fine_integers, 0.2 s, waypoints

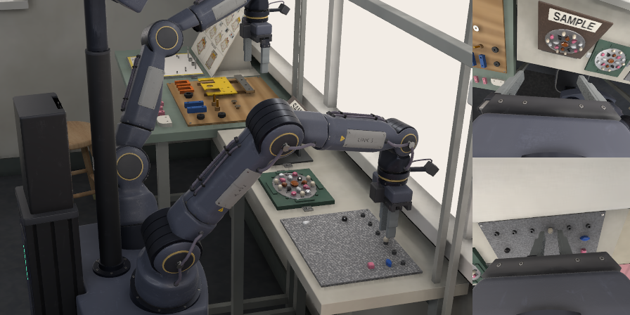R 553 -273 41, 0 0 -100, -14 -99 0, 24. L 491 351 259, 0 0 -100, 0 -100 0, 110. Base. Camera -296 -1476 857, 34 85 -41, 93 -37 1
55257,-27273,4105,-31328,2196,-1,2447,49131,35062,25875,31412,0,-30,11000,0,0,0

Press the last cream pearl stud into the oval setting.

55282,-27145,4154,-31329,2200,-7,2447,49138,35055,25873,31414,0,-40,11000,16,2,0
